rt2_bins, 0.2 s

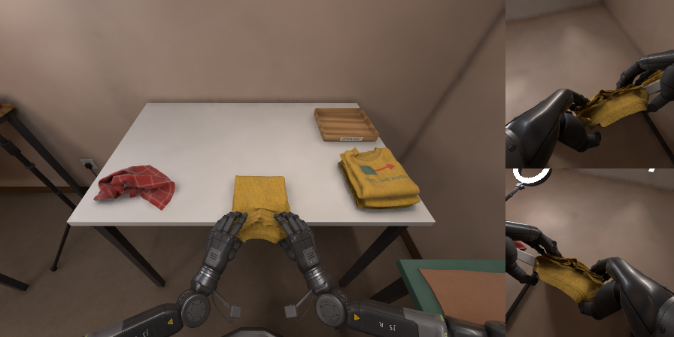R 420 -80 763, 77 45 -44, 46 8 89, 55, tips 15 21 124, 21 93 125, 4 88 126, -12 87 122, -27 80 110. L 420 34 760, 78 -45 -44, -46 8 -89, 61, tips 15 -19 124, 21 -98 126, 4 -92 125, -13 -90 122, -28 -87 109. Base. Head 0 42. Camera 108 0 1348, 70 0 -72, 0 -100 0

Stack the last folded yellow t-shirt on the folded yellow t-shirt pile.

0 129 128 131 128 128 128 221 130 155 120 127 112 127 128 119 127 128 126 128 127 127 128 129 128 130 128 128 128 106 128 128 128 128 132 128 128 128 128 128 126 128 128 131 128 128 128 128 128 128
